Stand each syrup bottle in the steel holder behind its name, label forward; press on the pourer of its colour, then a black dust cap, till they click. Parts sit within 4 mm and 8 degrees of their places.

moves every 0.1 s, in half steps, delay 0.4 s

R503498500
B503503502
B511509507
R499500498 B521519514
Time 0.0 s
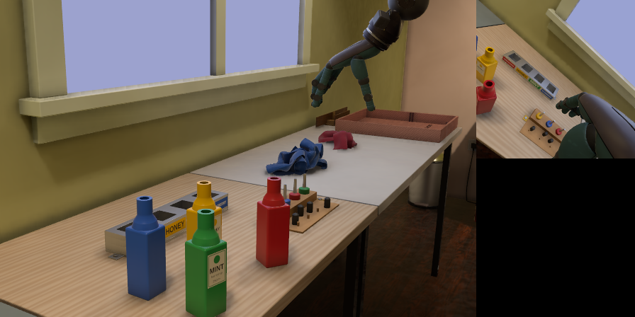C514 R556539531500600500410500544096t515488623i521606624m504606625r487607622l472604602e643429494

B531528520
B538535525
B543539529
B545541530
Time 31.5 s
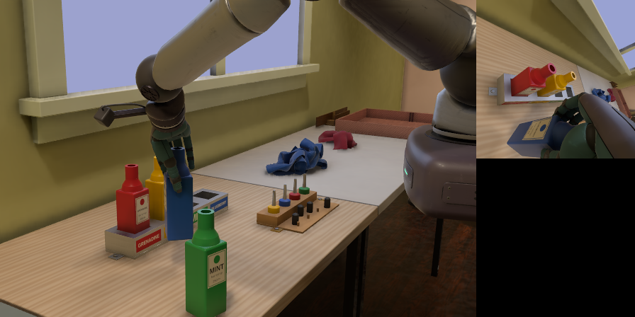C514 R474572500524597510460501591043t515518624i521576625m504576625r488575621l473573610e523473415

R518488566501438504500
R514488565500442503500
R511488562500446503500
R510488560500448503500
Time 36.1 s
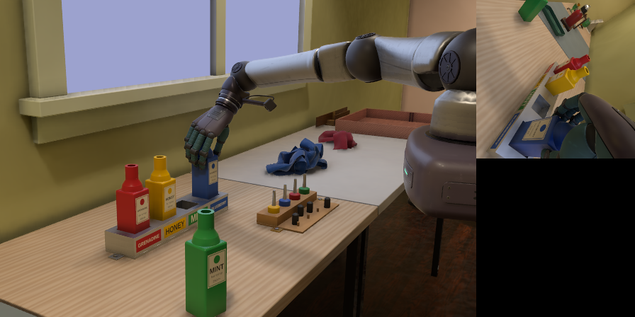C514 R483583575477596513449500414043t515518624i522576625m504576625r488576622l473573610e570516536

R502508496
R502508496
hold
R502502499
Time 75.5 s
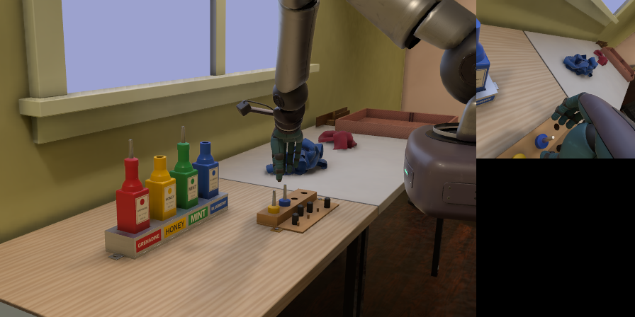C514 R529589570500600500507500600050t515514624i521579625m504579625r488580622l472582609e527468489

hold
R502516499t500506500i500495500m500496500r500495500l500495500
R502534499
R502552499i500495500m500496500r500495500l500495500
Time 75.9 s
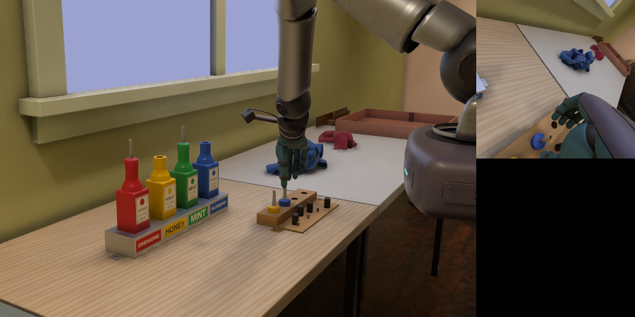C514 R530592571500600500509500600050t515514624i521579625m504579625r488580622l472582609e526470490

R502560499t500504500i500496500m500496500r500494500l501495500
R502556499t500503500i500496500m500496500r500494500l501495500
R503548497t500503500i500496500m500496500r500494500l500495500
R502530499t500503500i500496500m500496500r500494500l500495500
Rt500503500i500496500m500496500r500494500l500495500
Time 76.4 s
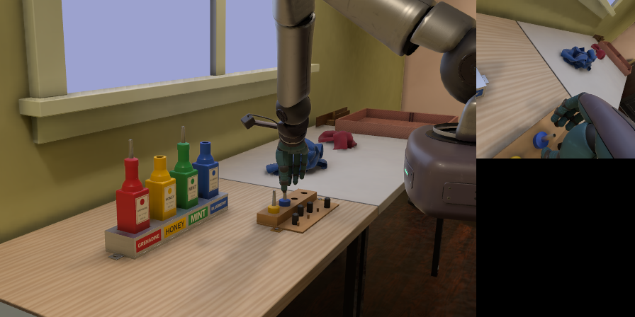C514 R530596571500600500509500600041t515520624i521575625m504575625r488576622l472577609e525473491

Rt500503500i500496500m500496500r500494500l500495500
Rt500504500i500496500m500496500r500494500l500495500
Rt500504500i500496500m500496500r500494500l500495500
Rt500504500i500496500m500496500r500494499l500495500
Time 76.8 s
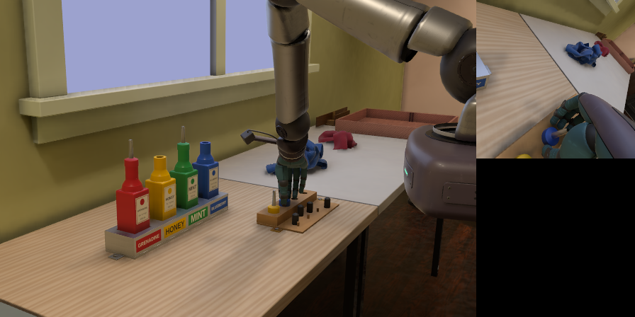C514 R530604571500600500509500600032t515523624i521570625m504571625r488568622l472571609e522480493

Rt500499500i500501500m500499500r500494499l500495500
Rt500504499i500499499r500502500l500499500
Rt500509498i500496499l500501500
R502496499t501513497i500494499m500498499
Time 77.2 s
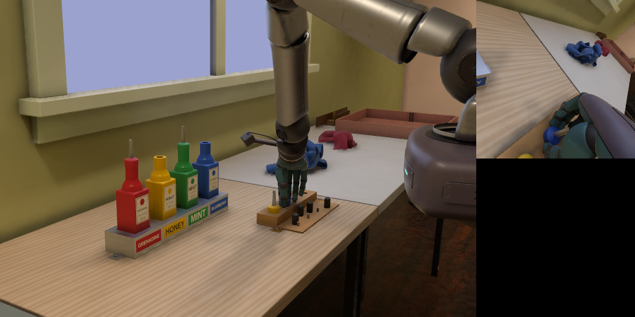C514 R530605571500600500509500600024t515526624i521565625m504566625r488560622l472564609e522481494

R502480499t501511498
R502460499t501511497i499493498m500495498r500499500l500499500
R496432498i499492498m500495499
R486412502501498502500
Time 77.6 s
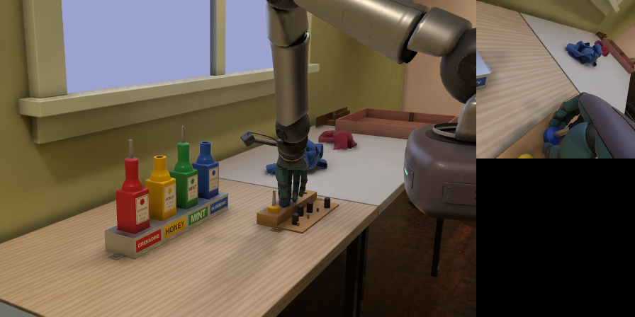C514 R530605571500600500509500600023t515527624i521565625m504566625r488559622l472561609e522481494

R460400503501492502500
R436398506500486500500
R410398507500482500500
R396400509500480500500
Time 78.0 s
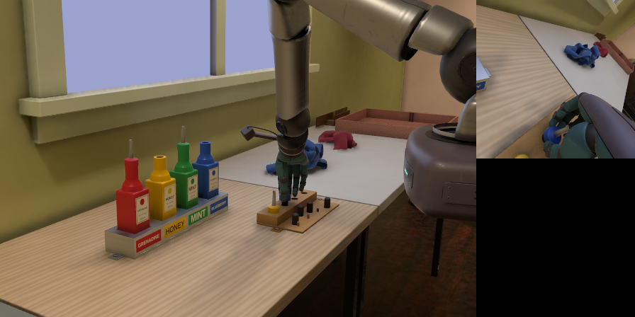C514 R530600571500600500509500600022t515529624i521565625m504566625r488560622l472562609e524477492

R389402510500478500500
R386402509500478500500e522462483
R384404511498478501500e522470492
R383410509500478500500e517480498
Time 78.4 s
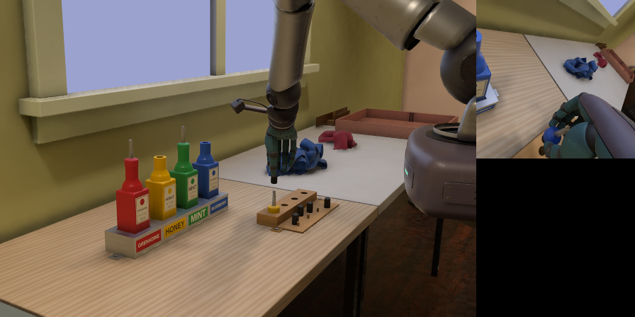C514 R521584572500600500503500600022t515528624i521565625m504565625r488560622l472561609e527466486

R384424511500480500500e507496505
R392442510500480500500e498508510
R414472508
R443498505500490503500
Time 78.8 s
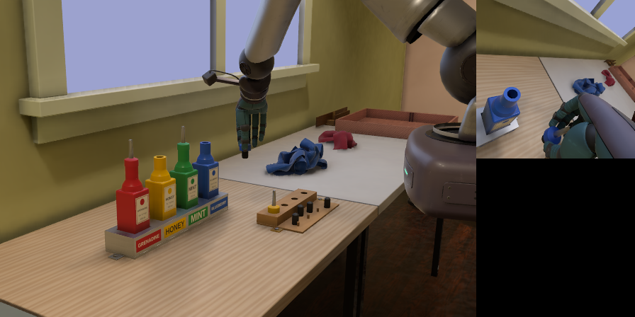C514 R503569573500600500491500600022t515528624i521565625m504565625r488560622l472561609e531459482

R469508501
hold
hold
hold
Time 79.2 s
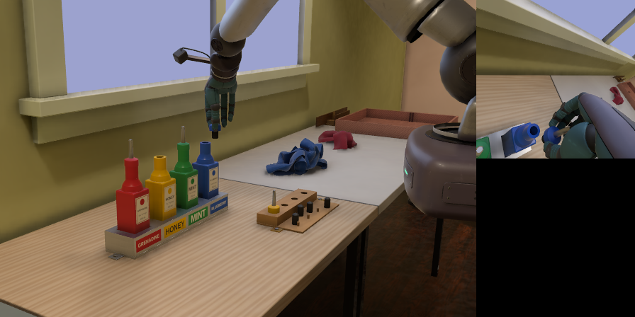C514 R485559575501600500481500598022t515528624i521565625m504565625r488560622l472561609e531460483

R502500499
hold
R502502499
R502506499
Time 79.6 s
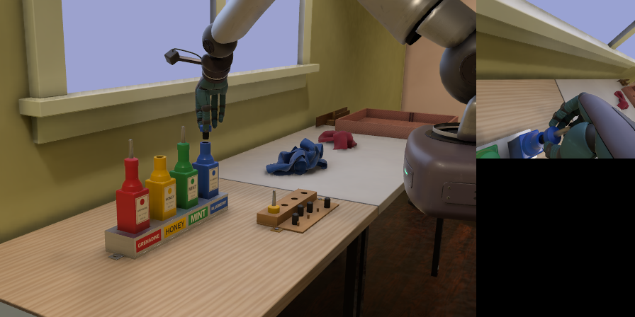C514 R481560575499600500478500598022t515528624i521565625m504565625r488560622l472561609e530461484

R500510500
R500512500
R502512499
R502510499
R502510499
R502512499
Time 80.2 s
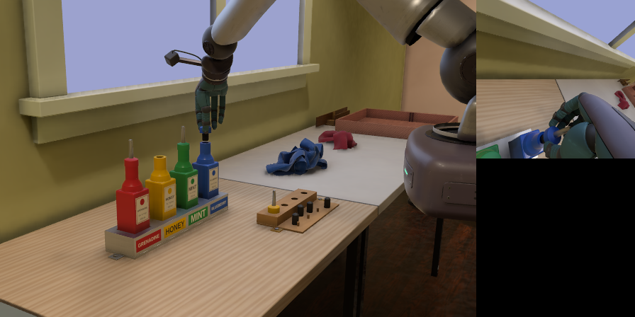C514 R481561575499600500478500598022t515528624i521565625m504565625r488560622l472561609e529462485

R502512499t500510498m500495498
R503512497
R503512497
R503512497
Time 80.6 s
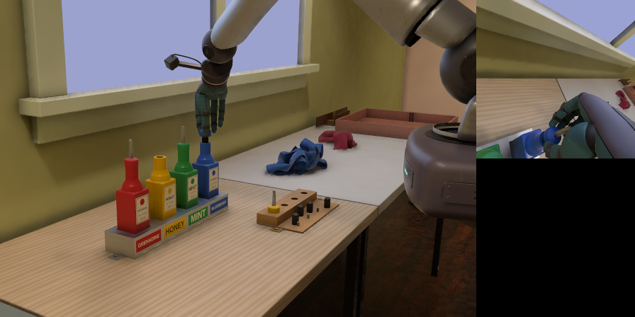C514 R481563575499600500478500598022t515528624i521565625m504565625r488560622l472561609e528463485

R502510499
hold
R502502499
hold
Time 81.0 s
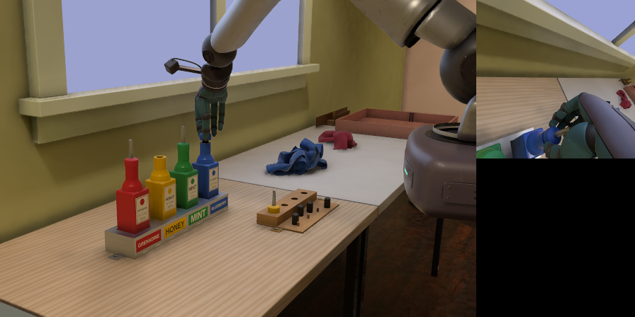C514 R481565575499600500478500598022t515528624i521564625m503565625r488560622l472561609e528464485

hold
R502508499t502520494i500489496m501493497
R502518499t504531488i499483494m501490496
R502524499t504534486i499482493m501489496
R502528499i499482493r500499500l500499500
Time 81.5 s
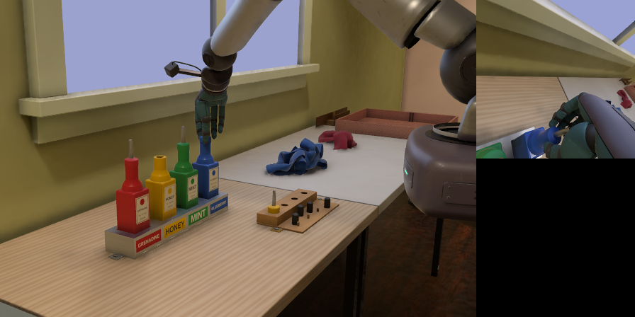C514 R481566575499600500478500598022t514528624i521564625m503565625r488560622l472561609e527465485

R503530497499500498500m501489496
Rt505534486m501490497
Ri499482494
hold
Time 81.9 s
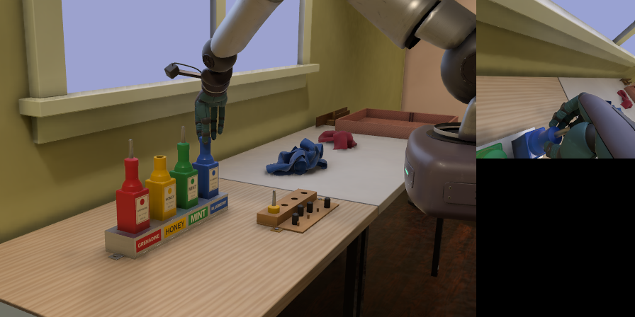C514 R480567575499600501478499598020t515529624i521563625m504565625r488560622l472561609e527466486

hold
R504512499t502518494i500491497m500495498
R504500499t500499500i500499500m500499500
R504496499t500498500i500502500m500502500r500502500l500502500
Rt500496500i500504500m500504500r500505500l500505500
Rt500490500i500511500m500511500r500517500l500514500
R503494497t501484500i500517500m500515500l500515501
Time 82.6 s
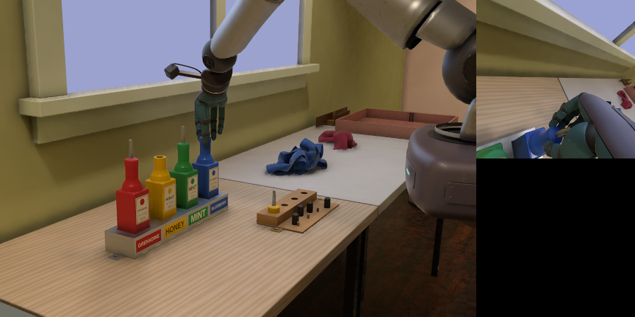C514 R480567575499600501478499598020t514529624i521563625m504565625r488559622l472560609e527466486

R502478499t501489500i500511500m500510500l500513500
R502458499t501495500r500508500l501510499
R502428499
R506410498500498500500t500501500
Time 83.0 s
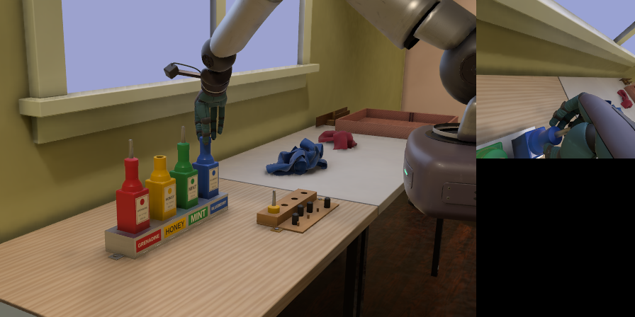C514 R481567575500600500478500598035t514522624i521571625m504573625r488569622l472569610e527465485

R528412489500484500500l500501500
R555434478500466500500
R583486467500444500500
R599532458500430500500
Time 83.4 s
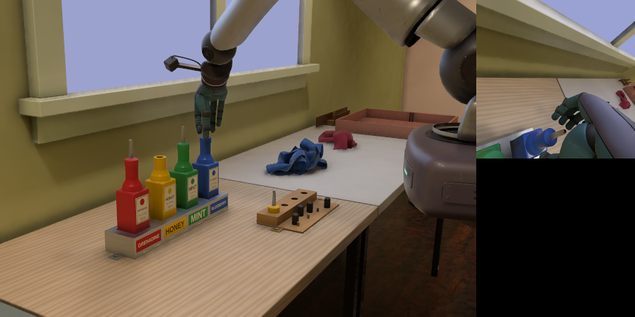C514 R481562575500600500478500598051t515513624i521580625m504580625r488579622l473581609e529463484

R599564458500426500500
R592576459500428500500e663496613
R588578461501428502500e668522619
R585582460501428502500
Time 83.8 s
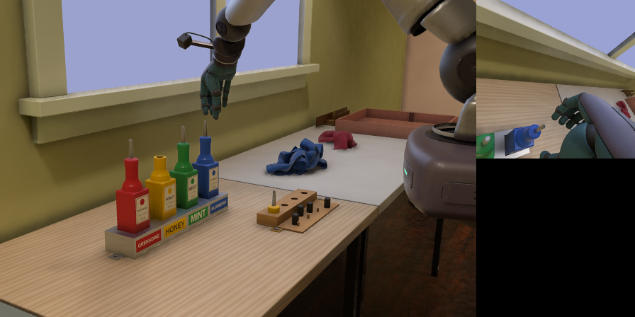C514 R490552572500600500459500591051t515514624i521580625m504580625r488580622l473582609e547449489

R586584462500428503500
R588588463500428503500
R583590464500432503500
R570592471500444503500
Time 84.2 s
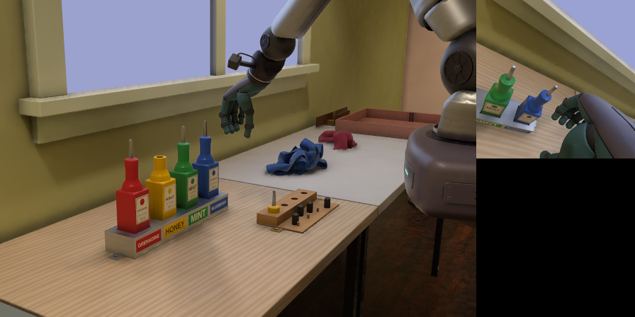C514 R503563566501600500430501571051t515514624i521580625m504580625r488580622l473582609e566448502

R550586478500458503500
R529574488
R515556492498488501500
R506532495
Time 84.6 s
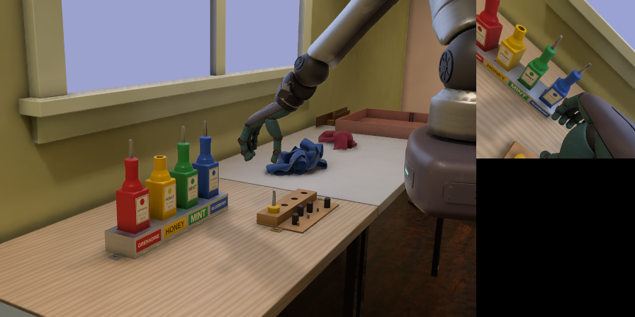C514 R518579559501600500406501534051t515514624i521580625m504580625r488580622l473582609e599465523

R502514496500498500500
hold
hold
R502500499
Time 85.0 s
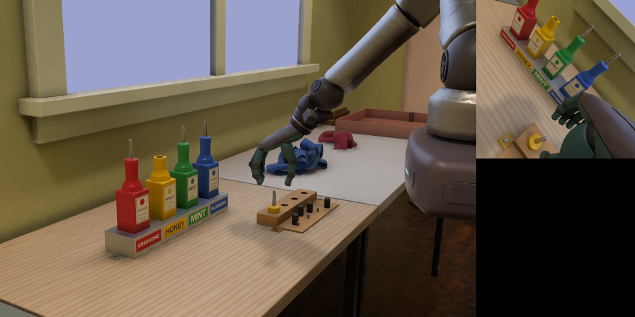C514 R523591558500600500402500520051t515514624i521580625m504580625r488580622l473582609e606476528

Rt500504500i500497500m500497500r500496500l500496500
R500514497t500505500i500495500m500496500r500495500l500494500
R500530497t500505500m500496500r500495500
R500548497t500504500i500495500m500496500r500494500l500495500
R500558497t500504500i500496500m500496500r500494500l500495500
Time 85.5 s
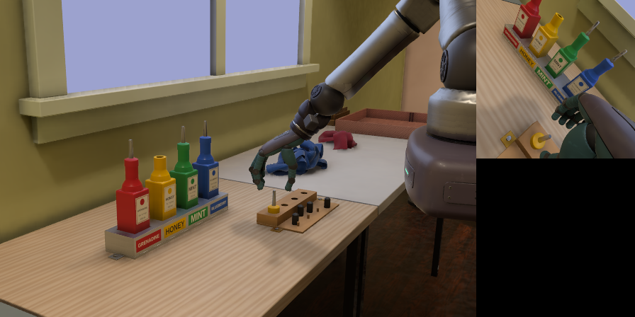C514 R523592558500600500402500520051t515514624i521580625m504580625r488580622l473582609e606477529

R502556496i500496500m500496500r500494500l500495500
R502550496t500503500i500496500m500496500r500494500l500495500
R502534499t500503500i500496500m500496500r500494500l500495500
Rt500504500i500496500m500496500r500494500l500495500
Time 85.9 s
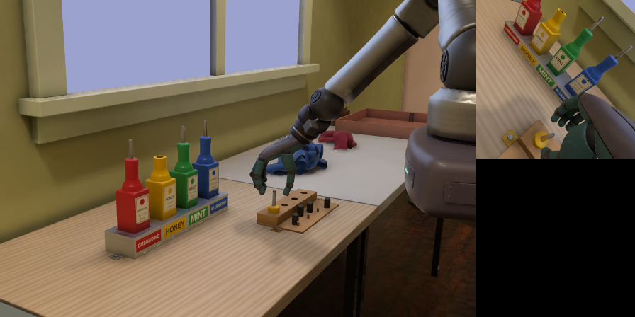C514 R523596558500600500402500520041t515519624i521574625m504575625r488574622l472576609e606480530

Ri500496500m500496500r500494500l500495500
Rt499504500i500496500m500496500r500494499l500495500
Rt499504500i500495500m500496500r500494499l500495500
Rt500504500i500495500m500496500r500494500l500495500
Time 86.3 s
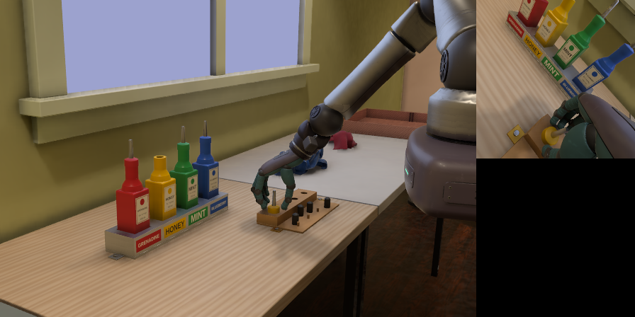C514 R523604557500600500402500520032t515523624i521569625m504570625r488566622l472570609e605487533

Rt500499500i500500499m500496501l500495500
Rt501503499i500498499m500501500r500502500l501500500
Rt501509498i500496499m500500499
Rt501513497i500494499l500502500
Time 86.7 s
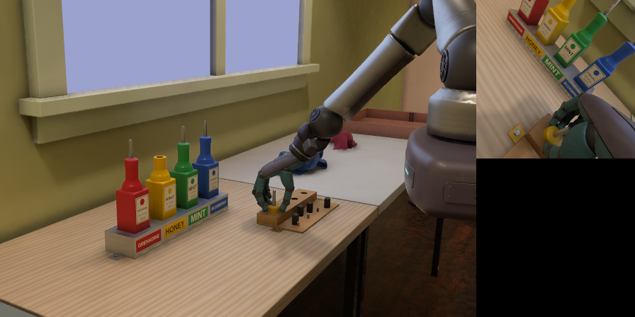C514 R523605558500600500402500520025t515526624i521566626m504566625r488559621l472563609e605487533

R500486497t501513497m501498499
R500468497i499493498m501497499
R497440497t501510498i499492498m500496499
R492420494m500496499
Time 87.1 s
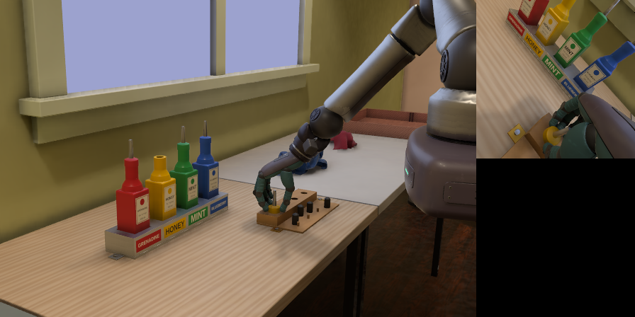C514 R523605558500600500402500520023t515527624i521565625m504565625r488558621l473561609e605487533

R474406488500502500500
R450400480500504500500
R427400474500506500500
R410402467500506500500
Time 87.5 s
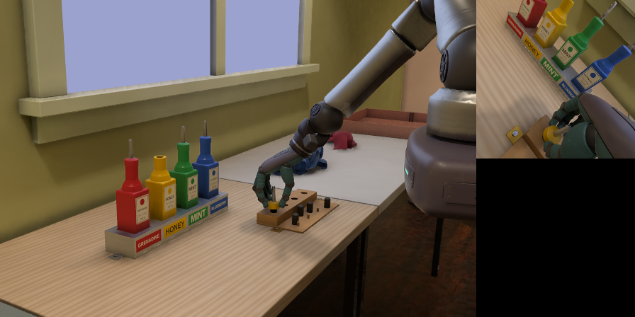C514 R523601557500600500402500520022t515529624i521565626m504565625r488559621l472561609e605484532

R402404466500508500500
R397404465500508500500
R396406463500508500500
R392410462500508500500
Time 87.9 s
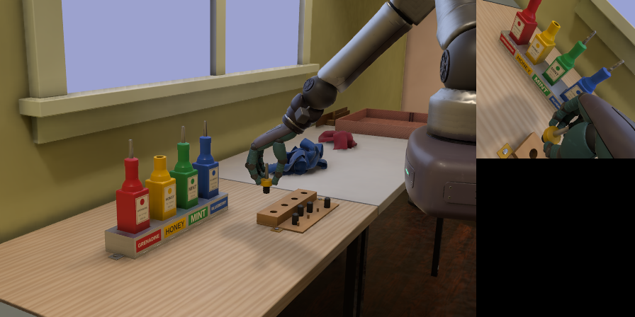C514 R517586555500600500402500522022t515528624i521565626m504565625r488559621l472561609e600471526

R388418460501508502500
R384426458501508502500
R378444458501508502500
R374460456500508500500
